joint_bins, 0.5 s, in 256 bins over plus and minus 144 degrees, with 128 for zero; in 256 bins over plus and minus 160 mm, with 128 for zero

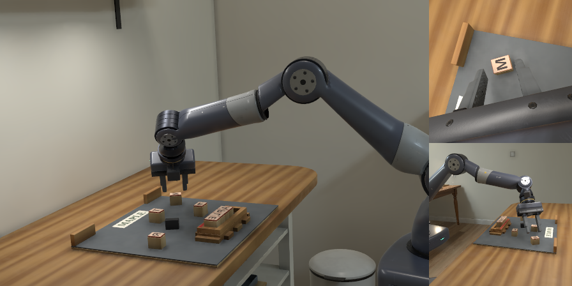R joints -20 59 44 -38 68 83, 725 111 66, 38 -47 -80, -78 -63 0, 43. Torso joints 385. Camera -229 1290 485, 56 -81 -20, -83 -56 -5

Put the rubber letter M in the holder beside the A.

129 130 128 127 126 128 100 128
